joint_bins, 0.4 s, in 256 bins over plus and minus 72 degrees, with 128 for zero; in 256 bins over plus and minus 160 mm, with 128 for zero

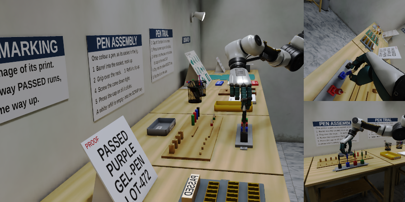R joints 17 27 92 52 -81 -41, 495 -317 131, 0 0 -100, 72 70 0, 15, tips 15 32 124, 24 61 126, 6 62 125, -10 40 66, -21 40 59. Torso joints 457. Base. Camera 1478 355 394, -62 -76 -20, -77 64 -5

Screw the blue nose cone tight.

127 127 129 125 129 132 0 128 135 128 127 119 127 128 122 128 128 128 128 128 128 128 128 128 128 128
